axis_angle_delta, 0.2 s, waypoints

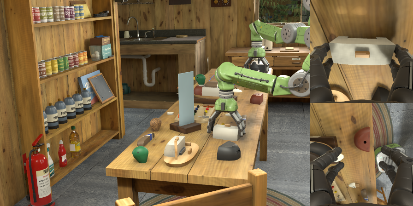R 320 -607 970, 0 0 -100, -97 26 0, 79, tips 19 -48 147, 18 48 147, -18 47 147, -18 -48 147. L 495 47 833, 0 0 -100, -95 32 0, 125, tips 18 71 147, 18 -70 146, -18 -70 146, -18 71 147. Base. Camera 508 1769 1375, 16 -96 -23, -99 -16 -4

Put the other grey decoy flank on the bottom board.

right position: 0.0 0.0 0.0; rotation: 0.96 -0.27 -0.02 0.1; gripper: 8.0; thumb: 0.0 0.0 0.0; index: 0.0 0.0 0.0; middle: 0.0 0.0 0.0; ring: 0.0 0.0 0.0
left position: -0.1 -0.1 -0.7; rotation: -0.21 -0.94 -0.28 0.2; gripper: 12.5; thumb: 0.0 0.0 -0.1; index: 0.0 0.0 0.0; middle: 0.0 0.0 0.0
base: 0.0 0.0 0.0
